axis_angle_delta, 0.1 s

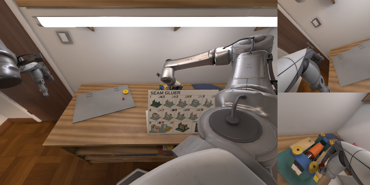R 473 -544 115, 0 0 -100, -1 -100 0, 4, tips 16 35 134, 17 63 136, 7 48 68, -11 47 60. L 635 150 361, 0 0 -100, -100 0 0, 104, tips 9 10 133, 25 -112 135, 6 -113 135, -11 -113 131. Base. Head -30 44. Camera 126 -43 654, 62 -36 -70, -50 -86 0

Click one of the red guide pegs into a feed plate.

right position: 0.0 0.1 0.0; gripper: 0.0; thumb: 0.2 2.0 -0.7; index: 0.3 -2.0 -0.8; middle: 0.0 -0.1 0.0; ring: 0.0 -0.1 0.0
left position: 0.0 0.0 0.0
base: 0.0 0.0 0.0
